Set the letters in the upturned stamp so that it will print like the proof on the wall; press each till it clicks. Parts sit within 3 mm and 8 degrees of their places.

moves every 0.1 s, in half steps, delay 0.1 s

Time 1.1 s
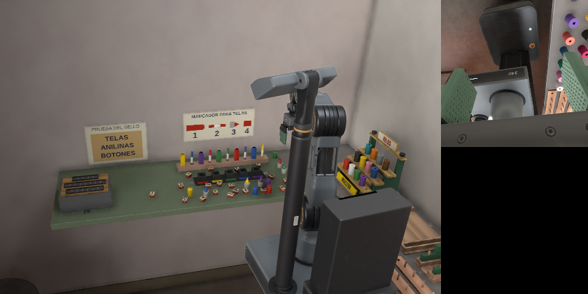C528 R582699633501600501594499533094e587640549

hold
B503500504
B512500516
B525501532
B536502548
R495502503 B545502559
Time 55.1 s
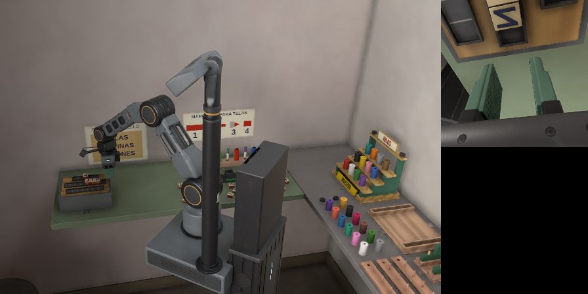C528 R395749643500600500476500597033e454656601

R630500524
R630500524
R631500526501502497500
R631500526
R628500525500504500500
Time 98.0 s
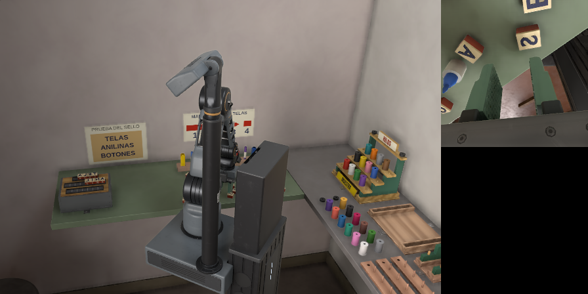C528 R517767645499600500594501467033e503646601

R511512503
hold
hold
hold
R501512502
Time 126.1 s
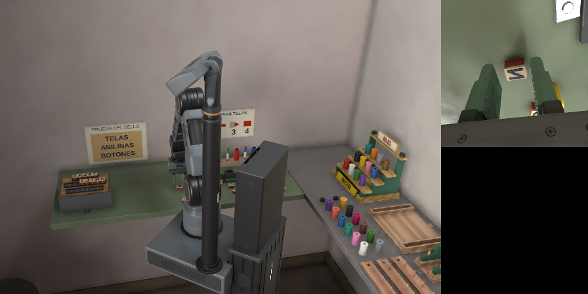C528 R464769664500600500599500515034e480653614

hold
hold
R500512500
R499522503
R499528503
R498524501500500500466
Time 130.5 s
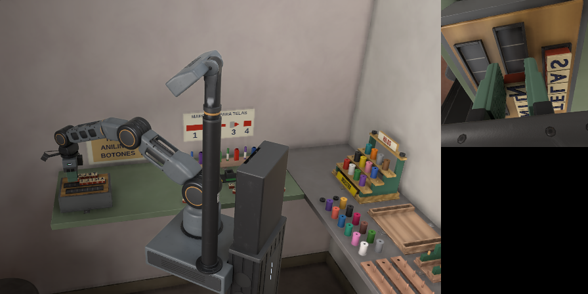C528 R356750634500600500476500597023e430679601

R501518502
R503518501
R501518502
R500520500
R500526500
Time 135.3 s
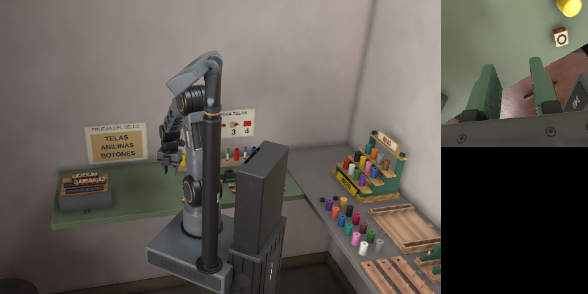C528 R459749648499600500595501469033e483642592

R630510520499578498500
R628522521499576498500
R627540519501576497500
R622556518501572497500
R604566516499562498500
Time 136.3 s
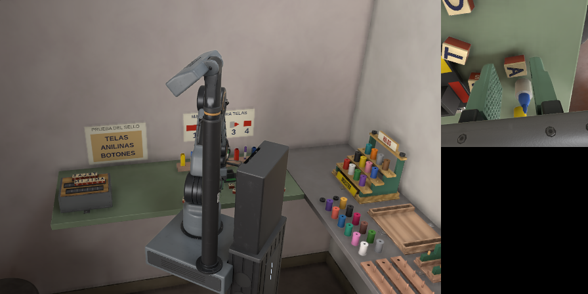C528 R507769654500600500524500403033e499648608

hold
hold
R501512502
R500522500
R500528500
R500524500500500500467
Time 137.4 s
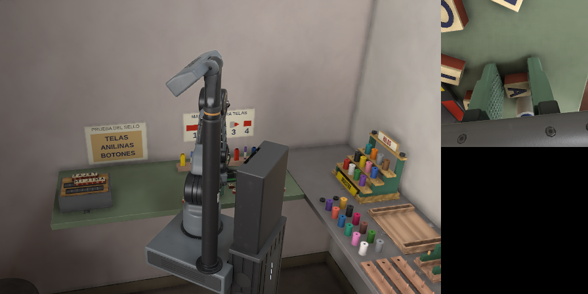C528 R508776654500600500525500403025e501652614

hold
hold
hold
R500486500
R499470498
R495450498500496500500
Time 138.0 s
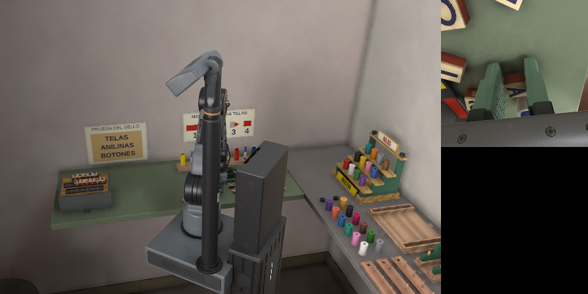C528 R508773654500600500525500403023e500650612

R486434499500490500500
R461424496500478500500
R433422491500464500500
R404428487501446502500
R384440484499432503500
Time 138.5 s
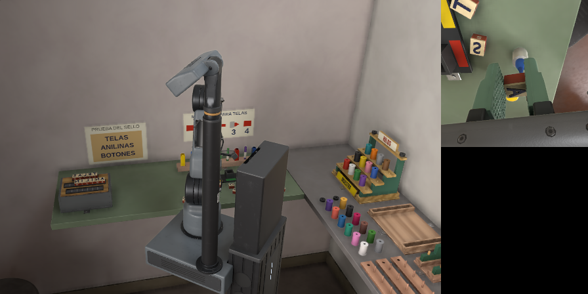C528 R498756653501600500543500410023e495644598

R371464482498426501500
R367484482498424501500
R367496482499422503500
R364500481499422503500
R364502481499422503500
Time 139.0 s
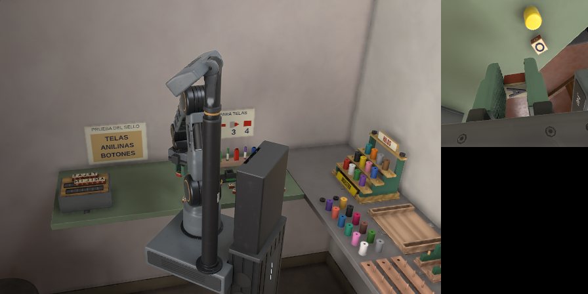C528 R464749648500600500590500457023e487641590

R365502483499422503500
R365502483499422503500
R364502481500424500500
R366502480500424500500
R364502481499422503500
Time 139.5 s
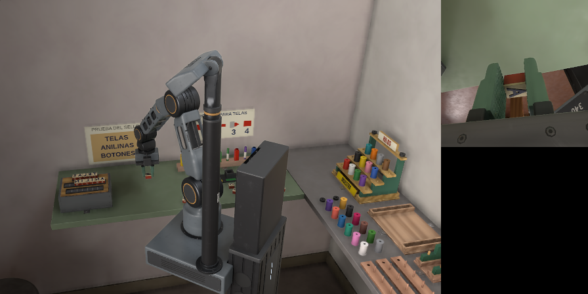C528 R429749644501600500597499524023e474645594

R365502483499422503500
R365502483499422503500
R362504482499422503500
R362504482498422501500
R364504481500422500500
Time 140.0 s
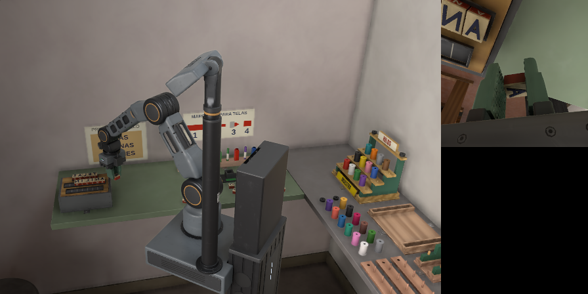C528 R394748639500600500559500581023e456653598

R364504481501422502500
R367504482499424503500
R372504484499428503500
R390504487499438503500
R414506488499450503500
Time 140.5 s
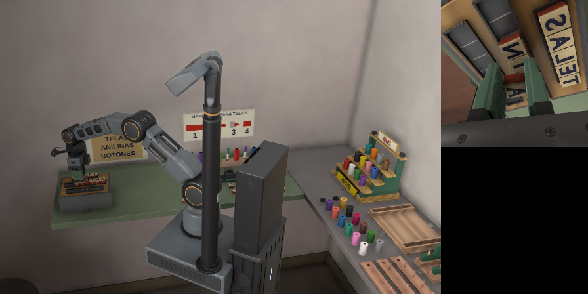C528 R361748634500600500496500600023e435672600

R446510493501468502500
R473512497500484500500
R490508499500494500500
hold
hold
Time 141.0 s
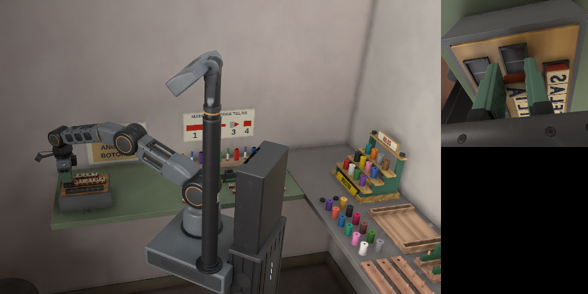C528 R351750633500600500476500597023e427685600

hold
R501508502
R501516502
R501520502
R503516501
R503516501
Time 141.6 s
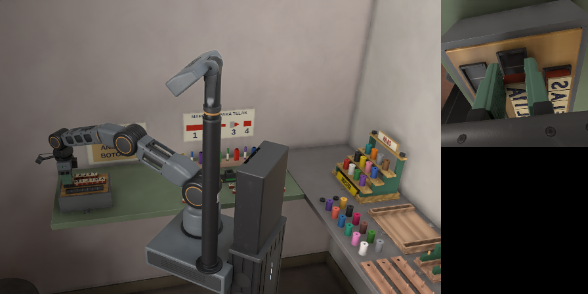C528 R351753633500600500476500597023e427686601

R501518502
R500522500
R500526500
R500532500
R500540500
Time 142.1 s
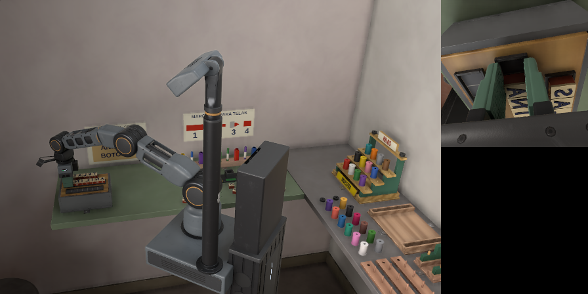C528 R351756633500600501476499597023e426687601

R500542500
R500538500
R500520500
R500500500
R500496500
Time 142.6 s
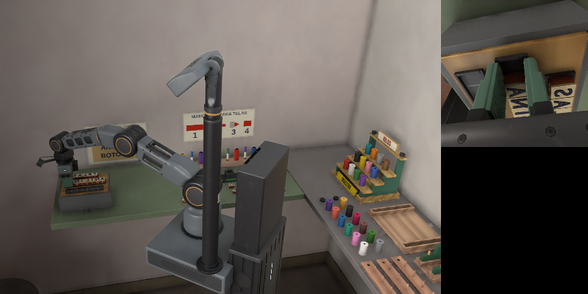C528 R351756633500600501476499597023e426687601

hold
hold
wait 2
R500502500500500500510
R500504500
R500506500
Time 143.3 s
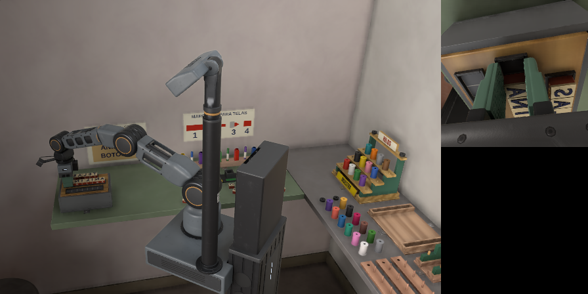C528 R351756633500600501476499597023e427686601

hold
hold
hold
hold
hold
R500488500
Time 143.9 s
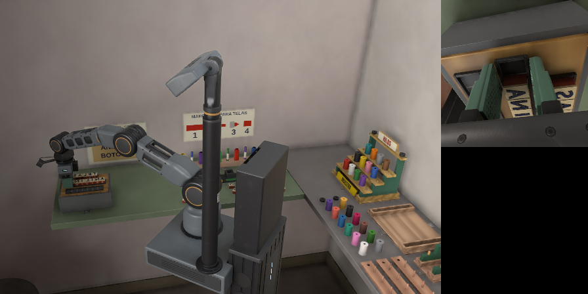C528 R351756633500600500476500597033e426687601

R501476502
R505468502500502500500
R514468504500506500500
R536476508500514500500
R561490512500522500500
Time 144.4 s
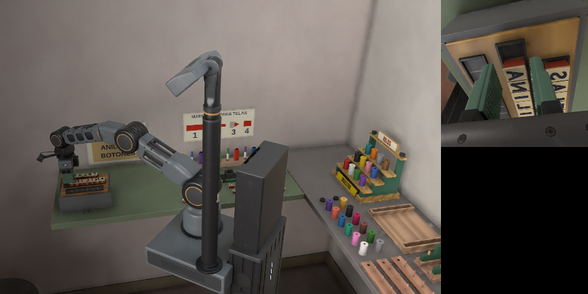C528 R353750634500600500478500598033e428683600

R589496520500532500500
R608498523500540500500
R618498524500544500500
R623500524499544498500
R624500525499544498500
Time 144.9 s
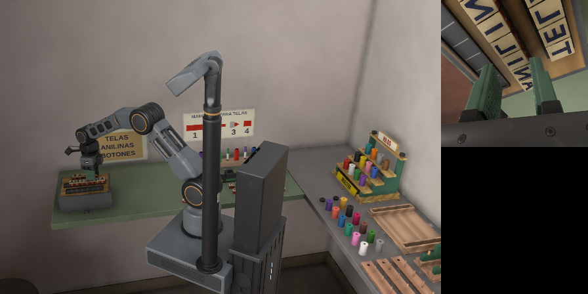C528 R379749639499600500511500599033e443664600

R624500525499546498500
R624500525499546498500
R624500525499544498500
R624502525501544497500
R622504526501546497500
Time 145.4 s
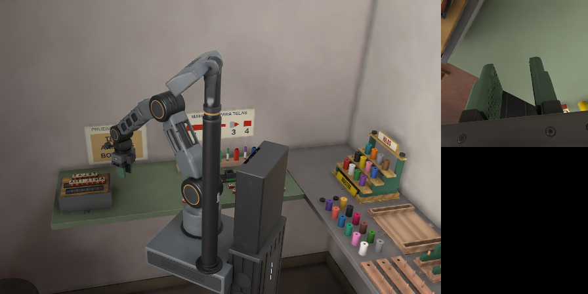C528 R411749645499600500550501587033e461651600

R622512526499546498500
R625518527500544500500
R625524527499544498500
R622528526501546497500
R623532528501546497500
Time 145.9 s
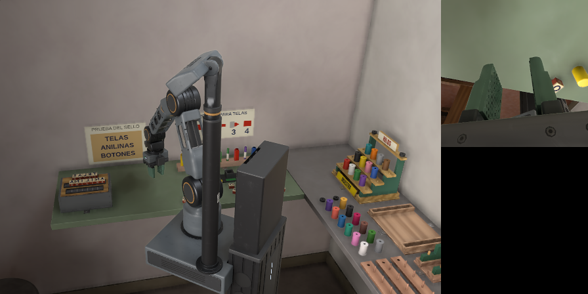C528 R443754652499600500580501560033e475646599

R625534527501544497500
R625536527499544498500
R622536526500546500500
R622536526500544500500
R615534526501542497500
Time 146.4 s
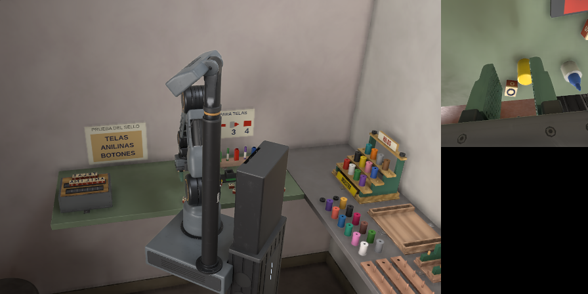C528 R475763658499600500597501522033e485647605

R599530523501536497500
R577524519499528498500
R551518513499518498500
R525512509
R509506504502502499500
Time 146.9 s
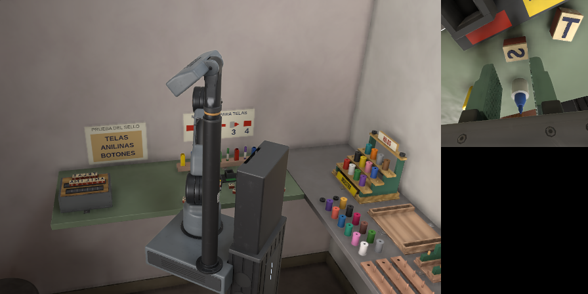C528 R496769663500600499600500497033e494651613

hold
hold
hold
R498510501
R498522501
R498528501
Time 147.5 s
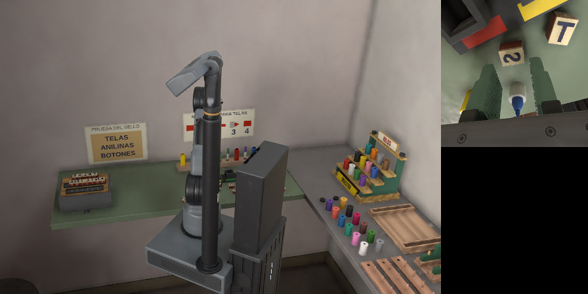C528 R496770663500600500600500497033e495651614

R500524500500500500467
R500516500
R500510500
hold
hold
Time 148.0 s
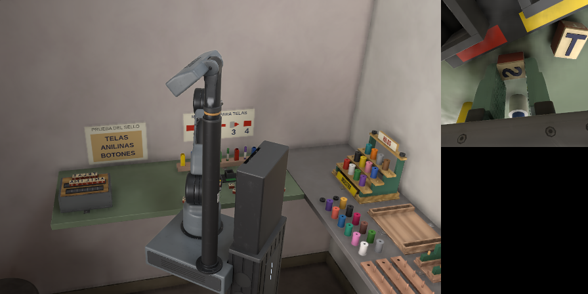C528 R496775663500600500600500497024e495654618

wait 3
R500496500
R497488499500502500500
R484472495500504500500
R466460492500508500500
R439450488500514500500
